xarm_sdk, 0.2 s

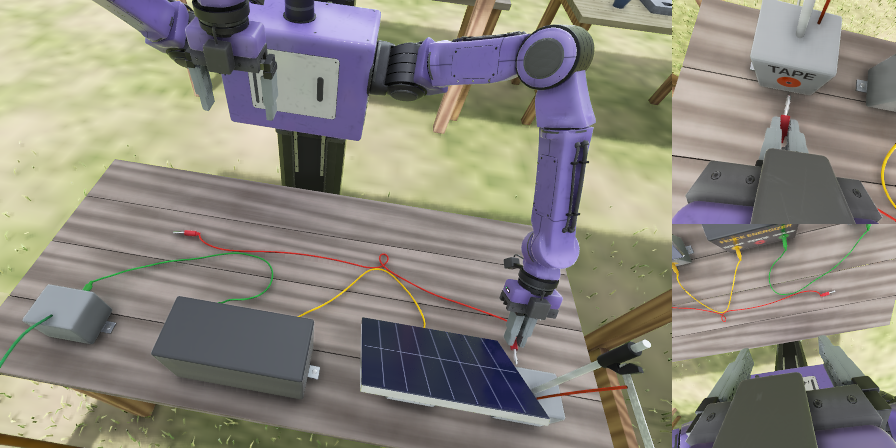R 357 -31 422, 0 0 -100, 0 -100 0, 94. L 507 557 56, 55 0 -84, 1 -100 0, 12. Base. Camera 823 177 772, -60 -4 -80, -16 99 6
right.set_servo_cartesian([357.2, -31.0, 421.9, -179.9, 0.0, -0.1])
right.set_gripper_position(850)
left.set_servo_cartesian([507.4, 556.9, 56.2, 179.8, -33.1, 0.4])
left.set_gripper_position(111)
base.move(0.0, 0.0, 0.0)

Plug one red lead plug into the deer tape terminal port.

right.set_servo_cartesian([357.1, -31.1, 421.6, -179.9, 0.0, -0.1])
left.set_servo_cartesian([517.4, 558.3, 55.0, 179.9, -33.2, 0.4])
left.set_gripper_position(4)
base.move(0.1, 0.0, 0.0)
